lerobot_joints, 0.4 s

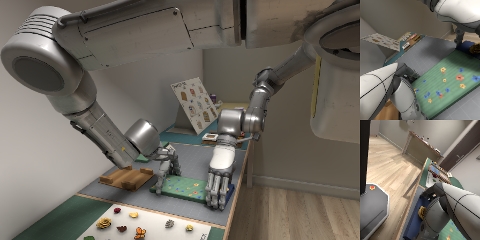R joints 47 49 -94 132 40 -40 4, 343 -37 15, -1 1 -100, -12 99 1, 104, tips 9 -13 131, 25 111 134, 7 111 134, -11 111 132. L joints 80 36 -121 90 -35 5 113, 531 -7 17, 1 -1 -100, -16 99 -2, 104, tips 9 11 132, 24 -111 135, 6 -110 136, -11 -111 132. Torso joints 785. Camera 97 541 426, 55 -79 -27, -83 -56 -4
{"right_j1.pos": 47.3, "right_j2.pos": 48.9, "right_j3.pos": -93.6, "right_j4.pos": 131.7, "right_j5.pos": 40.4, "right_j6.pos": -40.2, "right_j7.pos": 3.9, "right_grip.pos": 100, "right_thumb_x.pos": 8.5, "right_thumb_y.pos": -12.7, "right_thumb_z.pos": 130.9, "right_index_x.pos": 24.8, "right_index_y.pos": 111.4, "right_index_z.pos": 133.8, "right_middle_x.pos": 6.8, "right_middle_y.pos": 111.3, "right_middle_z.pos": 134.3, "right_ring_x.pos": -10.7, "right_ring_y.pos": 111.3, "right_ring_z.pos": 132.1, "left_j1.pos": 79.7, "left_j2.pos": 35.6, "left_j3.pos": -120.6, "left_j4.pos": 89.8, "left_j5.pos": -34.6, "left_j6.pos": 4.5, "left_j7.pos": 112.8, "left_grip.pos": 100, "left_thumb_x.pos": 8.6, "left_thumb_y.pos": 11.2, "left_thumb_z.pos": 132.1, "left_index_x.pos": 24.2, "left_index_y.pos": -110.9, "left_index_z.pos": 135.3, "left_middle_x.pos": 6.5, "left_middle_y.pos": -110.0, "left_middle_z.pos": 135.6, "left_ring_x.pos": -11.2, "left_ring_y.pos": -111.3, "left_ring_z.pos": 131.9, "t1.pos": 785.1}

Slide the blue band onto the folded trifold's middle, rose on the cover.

{"right_j1.pos": 46.4, "right_j2.pos": 49.3, "right_j3.pos": -93.5, "right_j4.pos": 132.3, "right_j5.pos": 39.4, "right_j6.pos": -40.5, "right_j7.pos": 4.3, "right_grip.pos": 89, "right_thumb_x.pos": 7.6, "right_thumb_y.pos": 11.7, "right_thumb_z.pos": 134.0, "right_index_x.pos": 23.5, "right_index_y.pos": 97.0, "right_index_z.pos": 137.2, "right_middle_x.pos": 6.4, "right_middle_y.pos": 103.7, "right_middle_z.pos": 135.4, "right_ring_x.pos": -10.9, "right_ring_y.pos": 107.7, "right_ring_z.pos": 132.9, "left_j1.pos": 79.7, "left_j2.pos": 35.4, "left_j3.pos": -120.8, "left_j4.pos": 90.1, "left_j5.pos": -34.6, "left_j6.pos": 4.1, "left_j7.pos": 113.1, "left_grip.pos": 87, "left_thumb_x.pos": 0.6, "left_thumb_y.pos": -3.8, "left_thumb_z.pos": 134.1, "left_index_x.pos": 24.7, "left_index_y.pos": -107.3, "left_index_z.pos": 136.4, "left_middle_x.pos": 6.8, "left_middle_y.pos": -107.5, "left_middle_z.pos": 135.6, "left_ring_x.pos": -11.2, "left_ring_y.pos": -111.7, "left_ring_z.pos": 131.8, "t1.pos": 785.0}
